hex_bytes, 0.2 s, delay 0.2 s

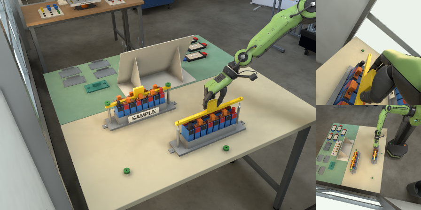R 190 704 918, -16 99 -3, -90 -16 -41, 29, tips 12 16 124, 14 76 126, 7 45 63, -10 43 56. Base. Camera 879, -3 60 80, 100 4 0

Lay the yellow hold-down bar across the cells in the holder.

7FA7F08027FF837842D92800800800800800800800800800800800800800800800
